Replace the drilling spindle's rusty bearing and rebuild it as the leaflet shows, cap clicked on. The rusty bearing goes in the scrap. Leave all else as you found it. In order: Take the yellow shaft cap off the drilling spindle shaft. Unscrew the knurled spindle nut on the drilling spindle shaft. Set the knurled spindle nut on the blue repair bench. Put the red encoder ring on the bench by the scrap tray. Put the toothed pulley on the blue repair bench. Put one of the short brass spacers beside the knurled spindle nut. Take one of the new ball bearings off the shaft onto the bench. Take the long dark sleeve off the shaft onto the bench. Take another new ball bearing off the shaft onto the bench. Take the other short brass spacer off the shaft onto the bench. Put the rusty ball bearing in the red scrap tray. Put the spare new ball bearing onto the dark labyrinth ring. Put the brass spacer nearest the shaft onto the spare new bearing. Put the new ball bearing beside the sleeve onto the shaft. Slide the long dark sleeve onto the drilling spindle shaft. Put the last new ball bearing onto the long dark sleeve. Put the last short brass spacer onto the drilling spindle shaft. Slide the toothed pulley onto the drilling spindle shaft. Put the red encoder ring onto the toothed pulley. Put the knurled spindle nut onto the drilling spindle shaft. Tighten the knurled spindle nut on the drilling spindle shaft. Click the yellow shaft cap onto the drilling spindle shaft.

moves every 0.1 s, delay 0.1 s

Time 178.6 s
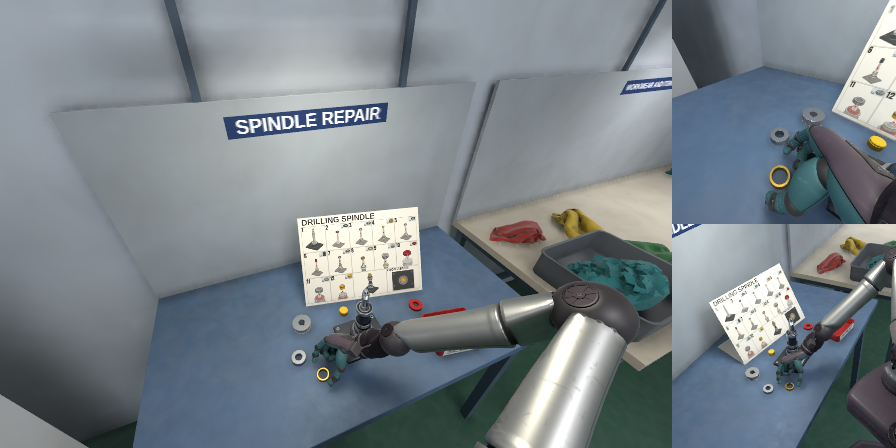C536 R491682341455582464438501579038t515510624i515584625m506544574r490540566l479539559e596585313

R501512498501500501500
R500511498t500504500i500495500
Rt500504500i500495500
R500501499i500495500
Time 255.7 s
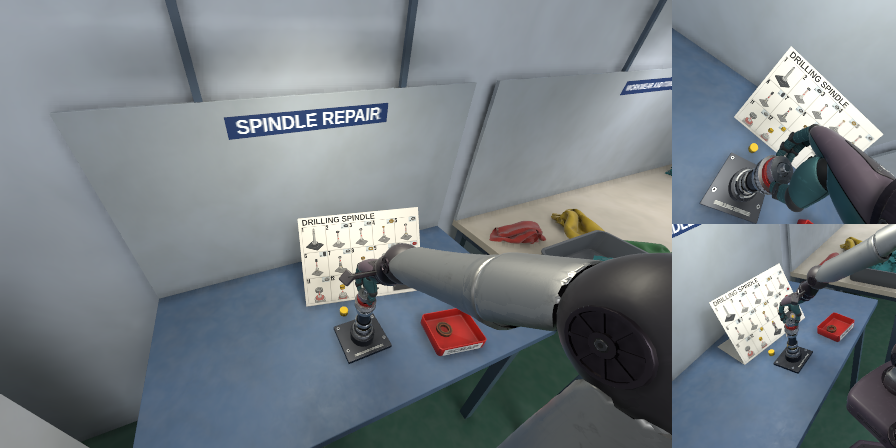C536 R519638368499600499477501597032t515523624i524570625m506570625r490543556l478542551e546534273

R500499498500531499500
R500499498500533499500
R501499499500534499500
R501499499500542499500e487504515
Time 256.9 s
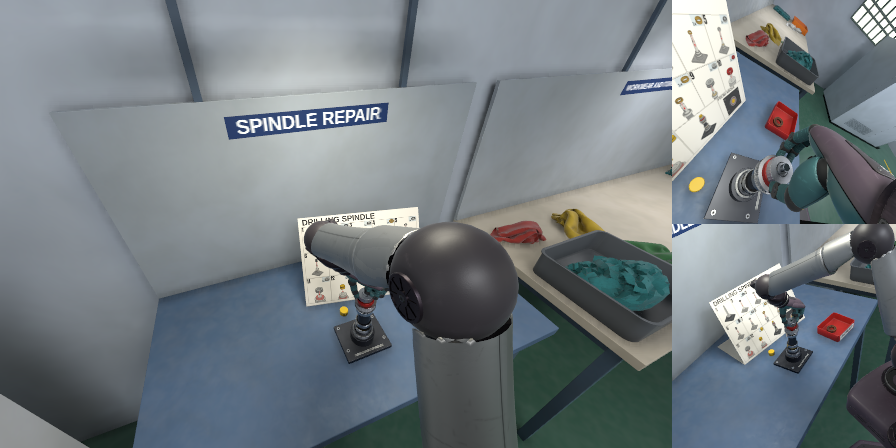C536 R520638368499600502600501501032t516522624i524570625m506570625r490543556l478542551e523543293

R500499498499545500500
R500499498499530500500
hold
R500499497499506501500t512537485
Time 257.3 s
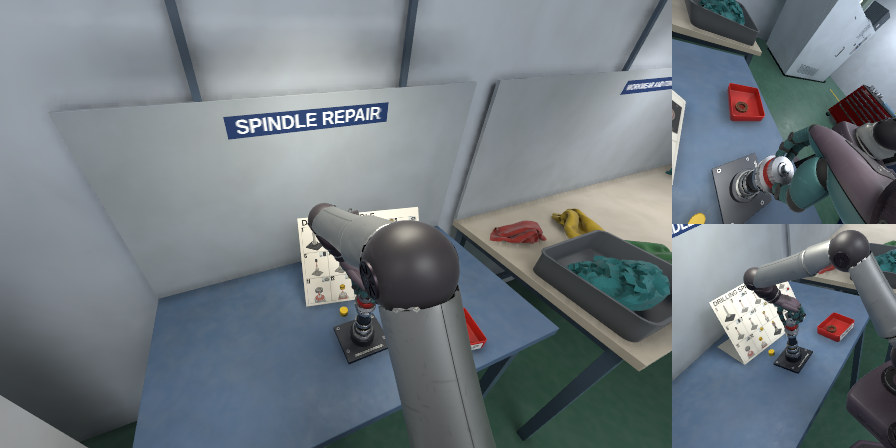C536 R519638367501600502584500446032t510523624i525569625m507571625r490543556l478542551e519549302

R500499497
hold
Rt514537485i496480493
R500499497500505500500
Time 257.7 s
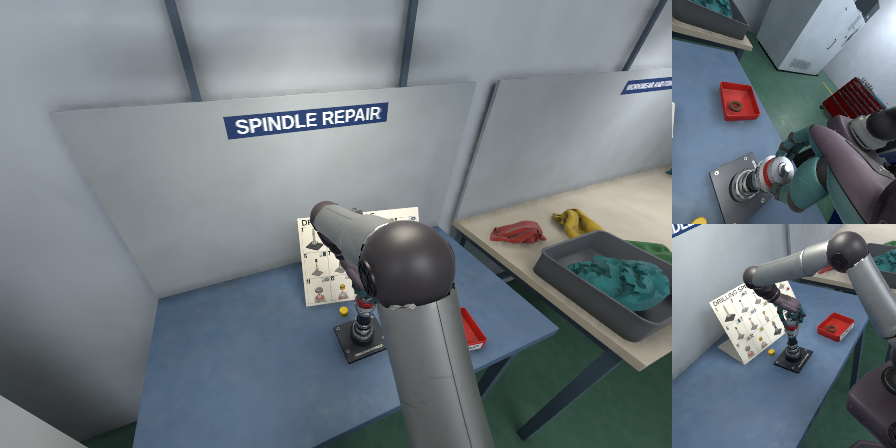C536 R519638367500600501582501442032t510523624i525569625m507571625r490543556l478542551e519550303

R500499497500510500500
R500499498500511501500
R500499498499507501500t514538485i495479493
hold
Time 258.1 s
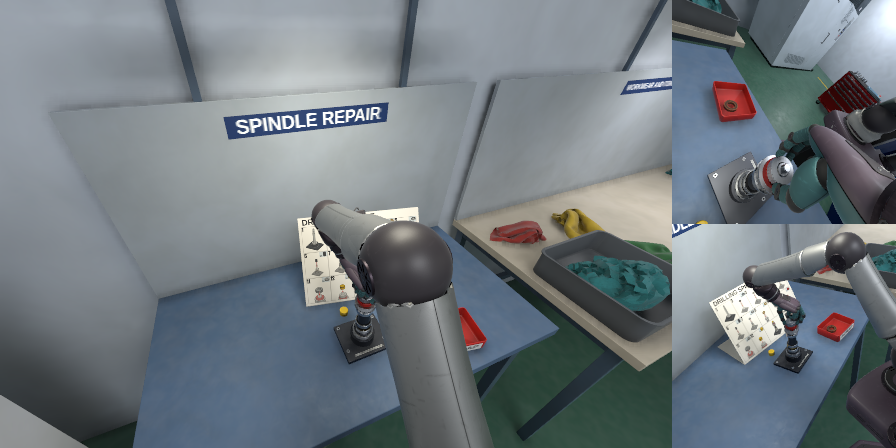C536 R519638367501600502577501436032t511523624i525569625m507571625r490543556l478542551e519551304

hold
R500499498500507500500t516538485
R500499498500512500500e504504508
R500499499500511501500
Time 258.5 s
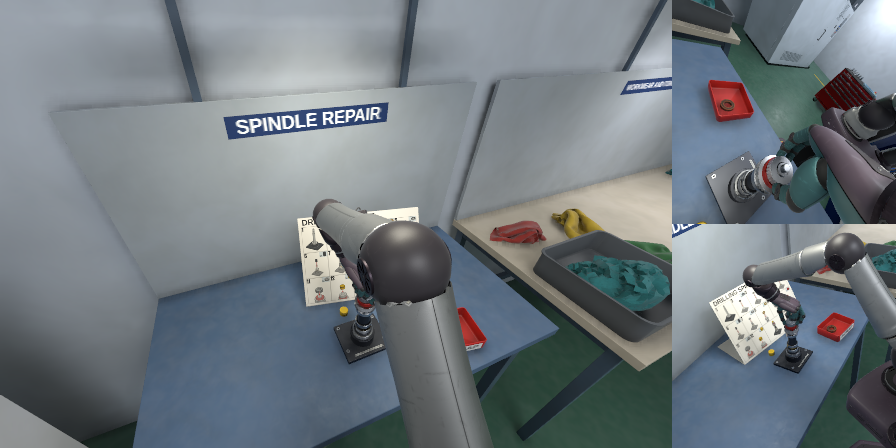C536 R519638367500600501575500433032t511523624i524569625m507570625r490543556l478542551e519551305

R501499499500507501500t517538484
hold
Rt519538484
hold
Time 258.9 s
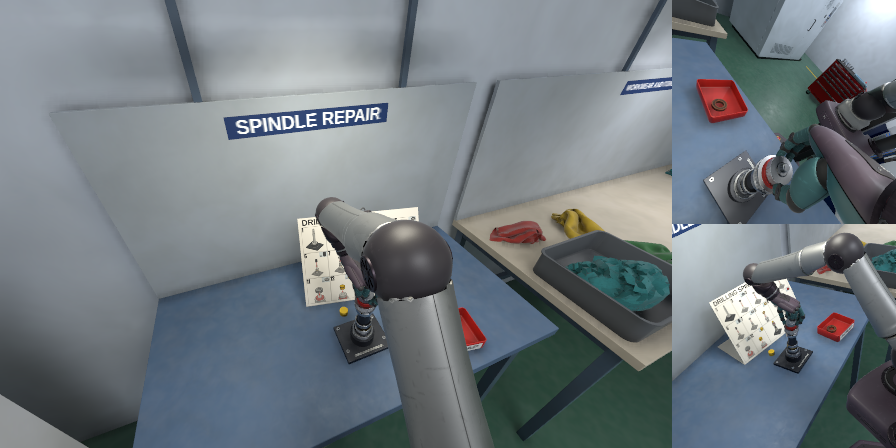C536 R519638367500600501569500427032t510523624i524569625m507570625r490543556l478542551e520552307

Rt514530491i497484495m498486495
R501499499500501500500t506510499i499494499m499495499
Rt500499500i500501500m500501500
Rt500497500i500503500m501503500
Rt501496500i500505500m501505500
Rt504488500i499512500m500513500r500498503l500498504
R500498498t505490500m499511500r500497504l500499503
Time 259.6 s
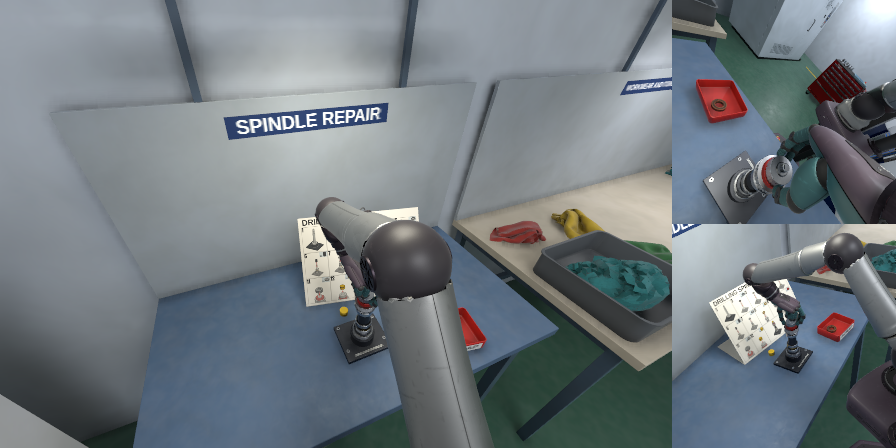C536 R519638367500600501569500427038t509520624i524573626m507574625r490543556l478542551e520552307

R497494495t504495500i500506500m499504500r500498507l501498506
R492490491i500500499
R483491484501499500500t501502500i500498500r500499503l500500503
R474495479501497500500i500499500r500500502l500500502
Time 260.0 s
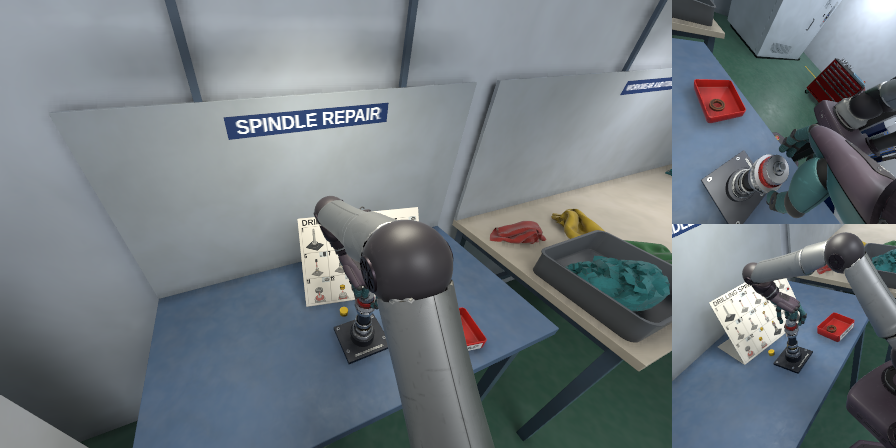C536 R518636366500600501568500427055t514511624i524582626m507582625r490540563l479539556e520551306

R465501484500492500500t501501500r500500502l500500502
R459506493500487500500
R456512503500482500500r500500502
R457515510500480501500
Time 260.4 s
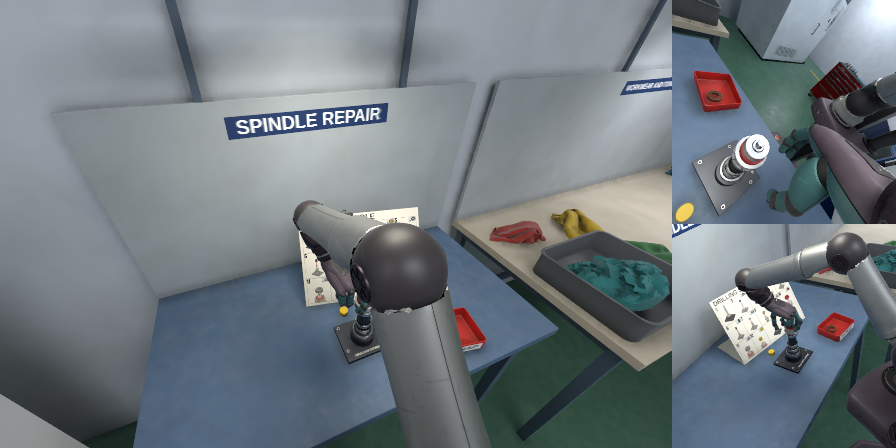C536 R506636361500600501574500433053t515513624i523581626m506581625r490540565l478539559e516550303

R461516513500478501500
R466517515500478500500
R473519515500477500500
R479521516500477500500
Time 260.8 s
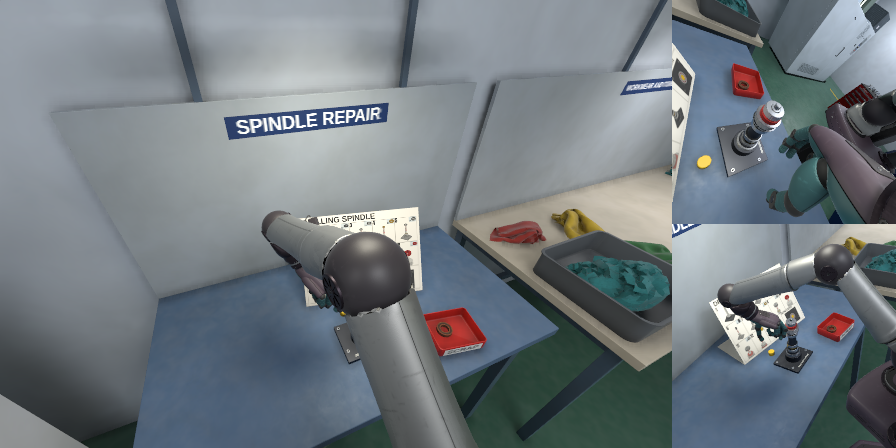C536 R492642366500600501589500454053t515513624i523581626m506581625r490540566l478539559e508556306

R488523517500478500500
R495525518501478501500
R503527519501478501500
R510529519501478500500
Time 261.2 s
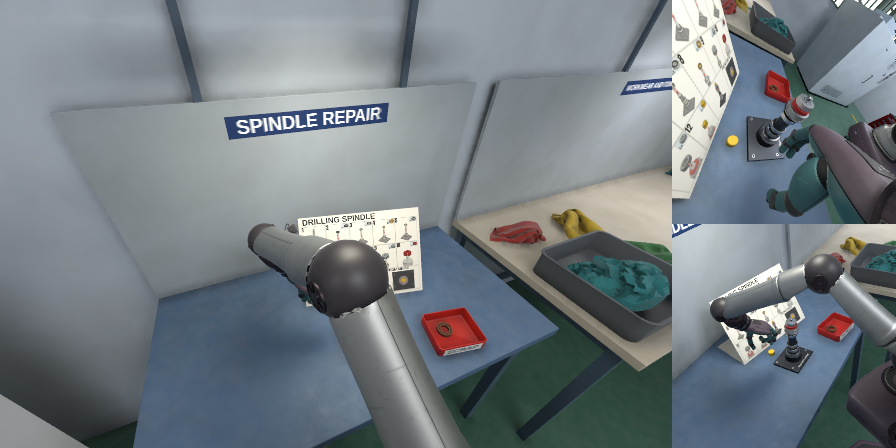C536 R486650372500600500598500481053t515513624i523581626m506581625r490540566l478539559e504561309

R518531520501478500500e506505509
R525533521501478500500
R532535521500478501500
R536535521500478500500
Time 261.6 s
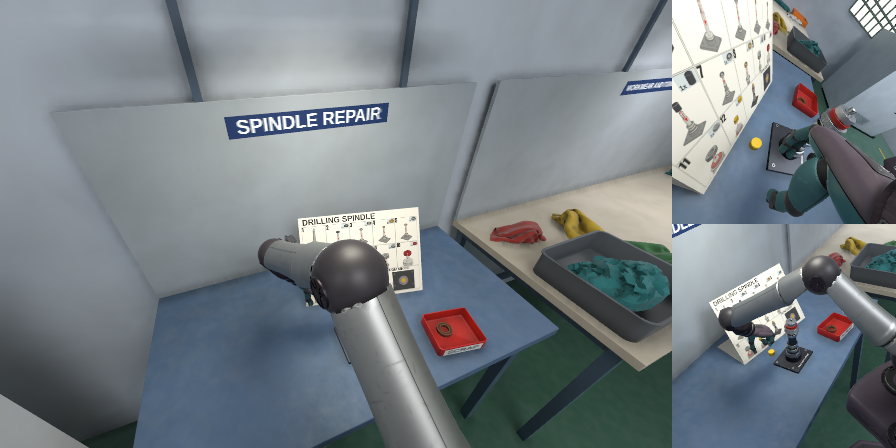C536 R491662380499600501600500509053t515513624i524581626m506581625r490540566l478539559e505563312

R536534520501479500500
R532532517501482500500
R523528512501487500500
R516522508500492500500
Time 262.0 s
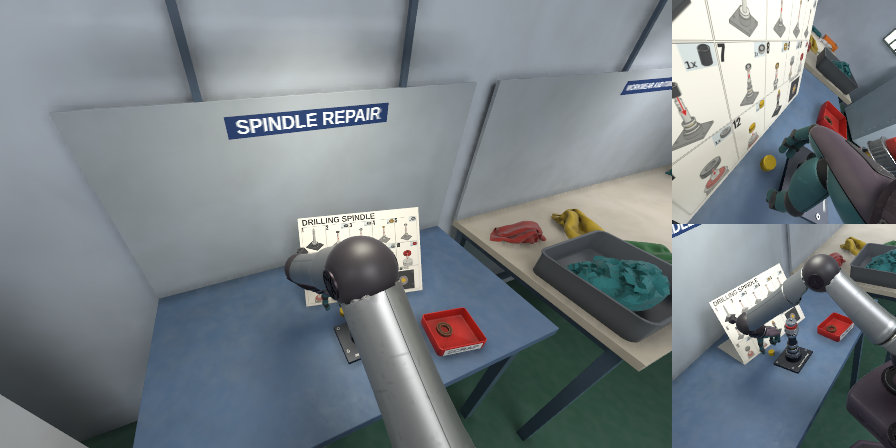C536 R503675387499600500594501534053t515513624i524581626m506581625r490540566l478539559e509565315

R508513503
R504505501
hold
hold
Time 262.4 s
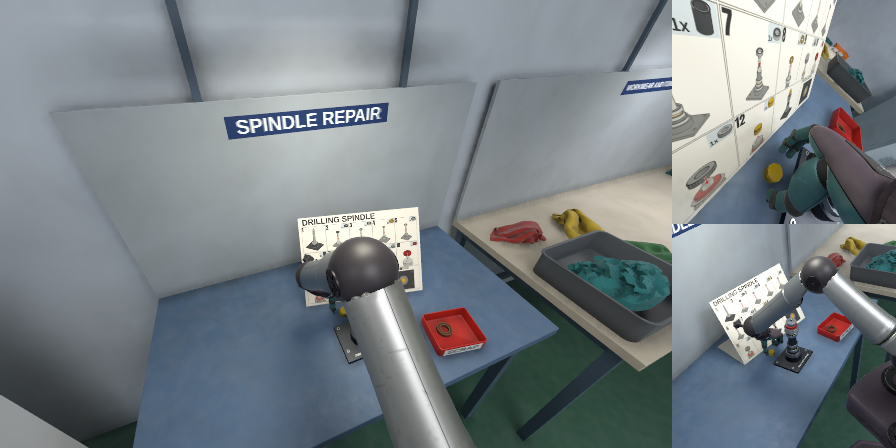C536 R506681389499600500591501541053t515513624i524581626m506581625r490540566l478539559e509567318

hold
R500504499501500500500t500505500i500495500m500495500
R500510499
R500513499t500505500i500495500m500495500
R501512499t500504500i500495500m500495500
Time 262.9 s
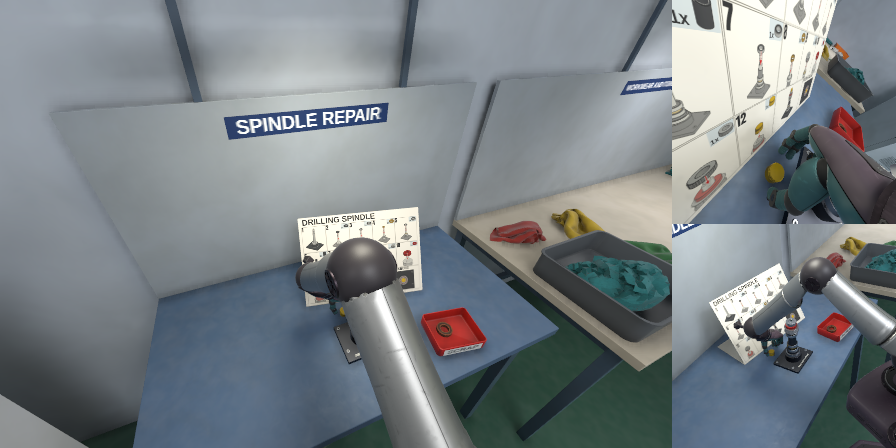C536 R506682390499600500591500541046t515516624i524577626m506577625r490540566l478539559e509568318

Rt500504500i500495500m500495500
R501503499i500495500m500495500
Rt500503500i500495500m500495500
Rt500504500i500495500m500495500
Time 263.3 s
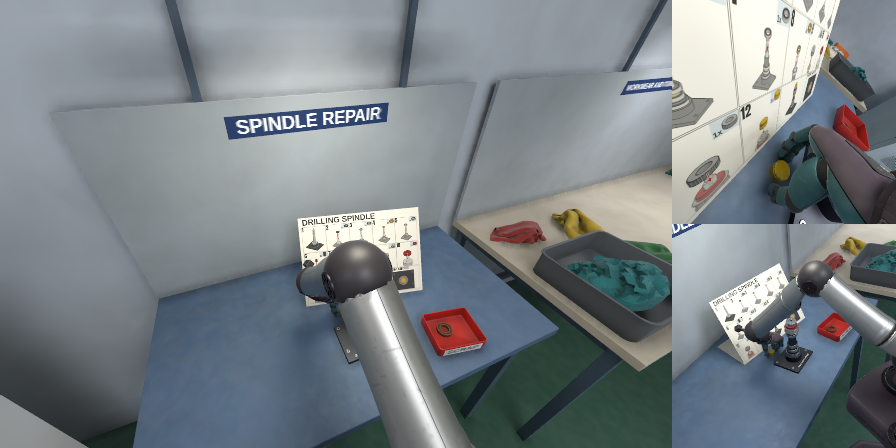C536 R507686390499600501591500541036t515520624i523572626m506572625r490540566l478539559e508570319

Ri500494500m500495500
Rt500504500i500494500m500495500
Rt500504500i500494500m500495500
Rt500504500i500494500m500495500
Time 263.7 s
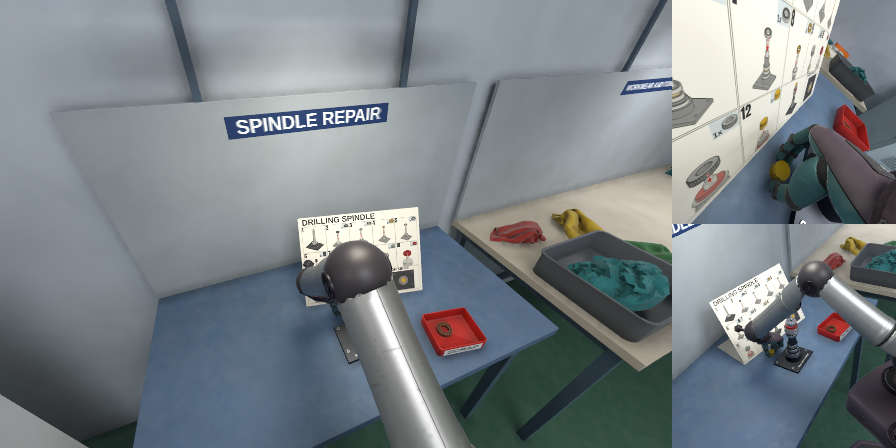C536 R506686390500600501591500541026t515524624i524566626m506566625r490540566l478539559e507570319

Rt500499500i500494500m500498500
Rt500505499i500497499m500498499
Rt501515496i499494497m499494497r500500498l501500498
Rt502526492i498490495m499490495r500500497
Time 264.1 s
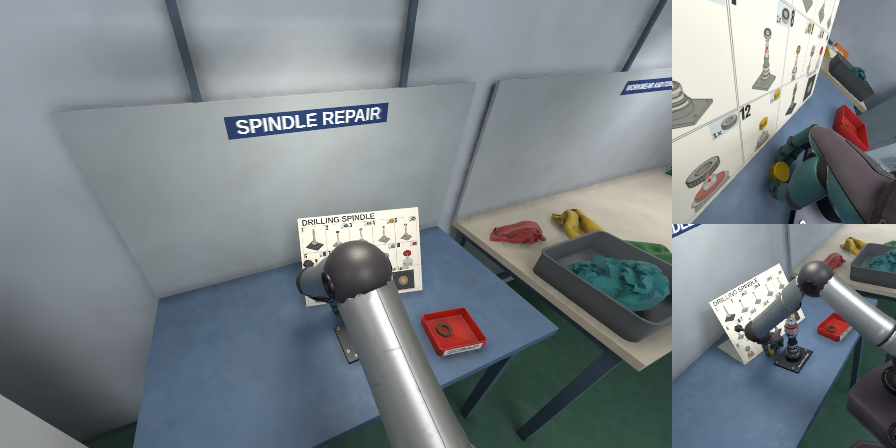C536 R507686390500600501591500541023t515524624i524561626m506563626r490540566l478539559e507570319

Rt503526492i498488496m499489495l501500497
Ri498487496m500489495r500500497
Rr500500497l501500498
R501497499l500500498
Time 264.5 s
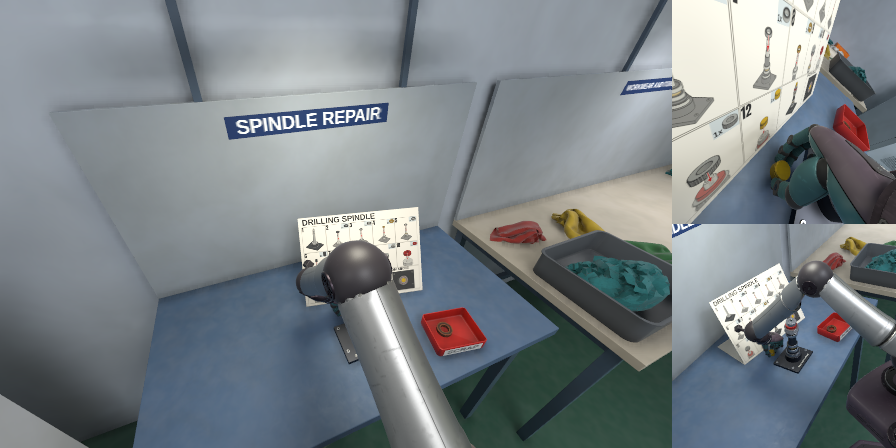C536 R506686390499600501591500541019t515527624i524561625m506562625r490540563l479540556e508570319

R501489499r500500497l500500498
R501478499e508489495
R501462498r500501497l500501498e512480489
R502448497e515473483
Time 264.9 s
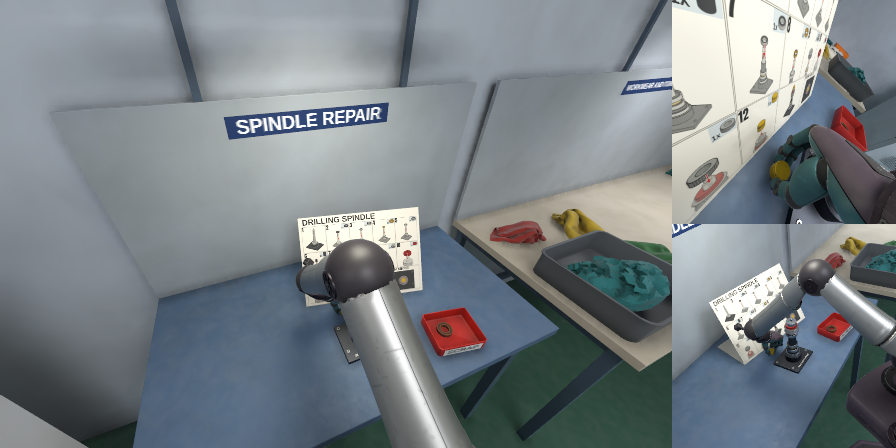C536 R507683389500600501591500541019t515527624i524561625m506562625r490540560l479540554e509568318

R504439494
R506436491r500501498l500501498
R507436489500501500500
R507435488
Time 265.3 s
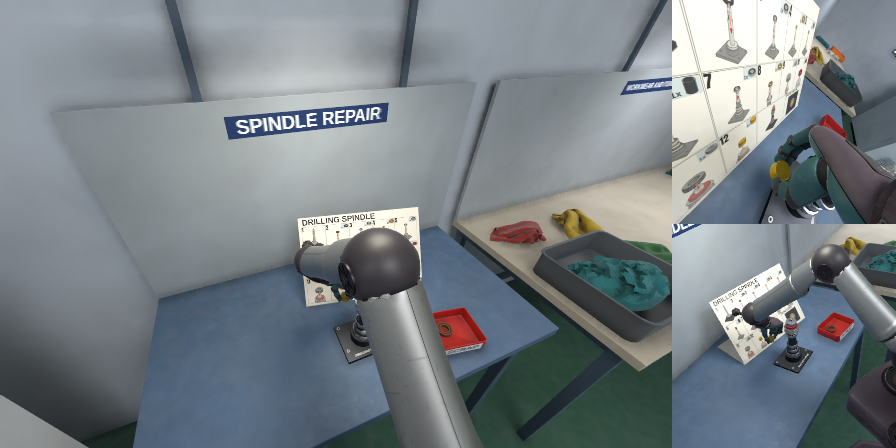C536 R507663388499600501591500541019t515527624i524561625m506562625r490541558l478541552e514557310

R509436485r500501499
R511437482499501500500
R515442476499502500500
R518450470499503500500
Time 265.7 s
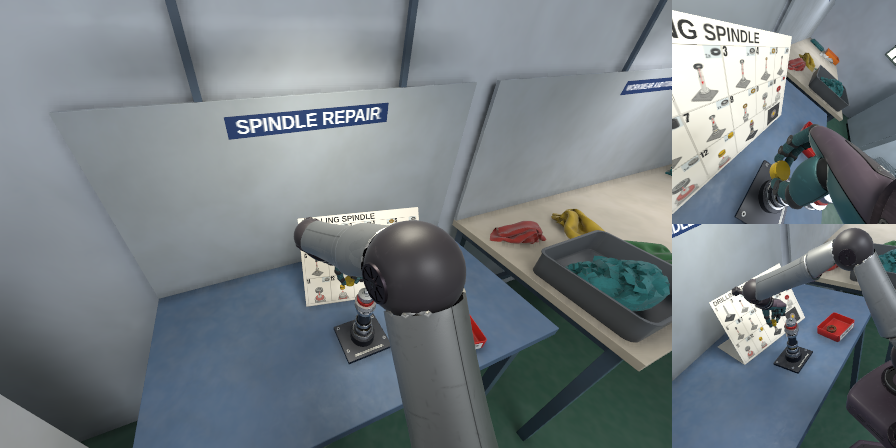C536 R510640383499600501592500540019t515527624i524561625m506562625r490542556l478541551e520546298

R522467465500503500500
R522485463500503499500t504525491r499501500
R518501472
R511510482499502500500
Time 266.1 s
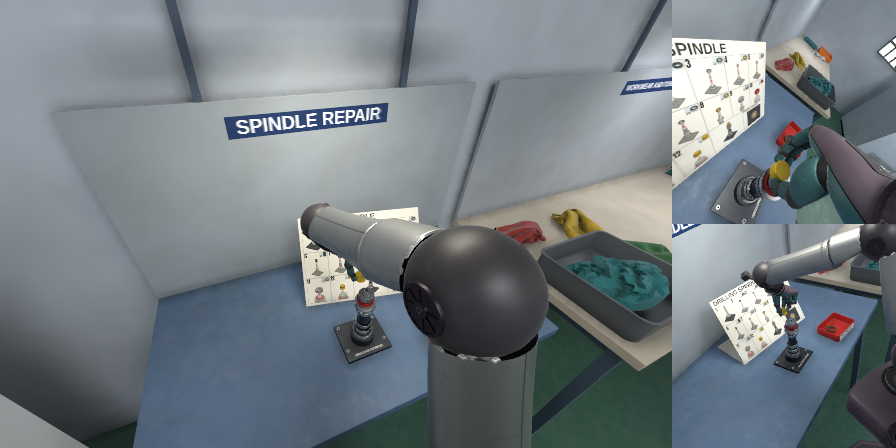C536 R517626372499600501593500537019t515527624i524561625m506562625r490542556l478541551e527539285

R505510492
hold
hold
Rt503524492i497486495
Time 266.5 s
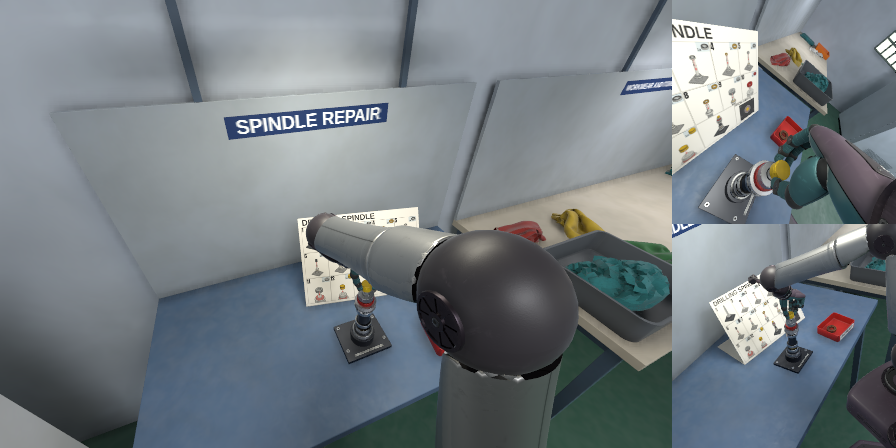C536 R519629368499600500594501535019t516528624i525562626m506562625r489543556l478541551e528538283

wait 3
R502503499
R502506498500500499500
R502508498
R501509498
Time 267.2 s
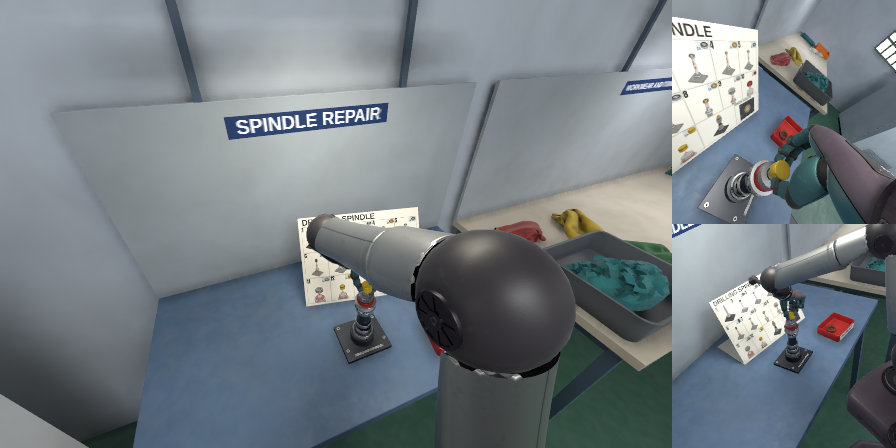C536 R520630368500600500594500535019t516528624i524562626m506562625r489543556l478541551e527538284

R501508499
R501506499
R501505499
R501504499
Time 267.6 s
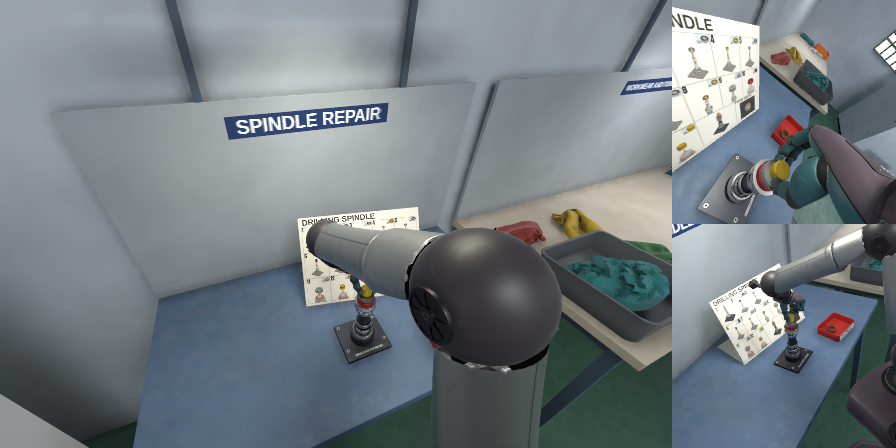C536 R520634368500600500594500535019t516528624i524561626m506562625r489543556l478541551e527539285

R501506499
R501507499
hold
R501506498500500500500
